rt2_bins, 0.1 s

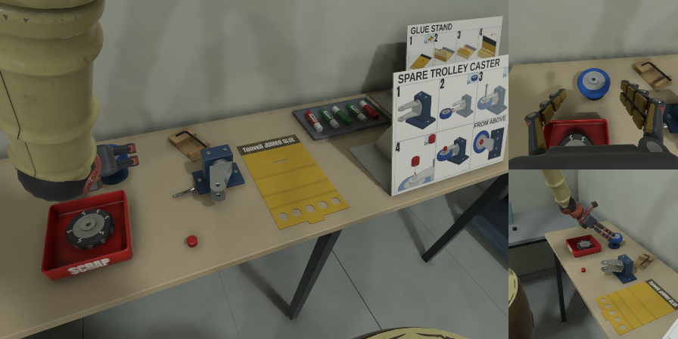R 648 376 102, 75 7 -65, 9 -100 0, 111. Base. Camera 131 202 562, 66 -23 -72, -26 -96 6

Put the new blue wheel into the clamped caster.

0 128 128 128 128 128 128 40 128 128 128
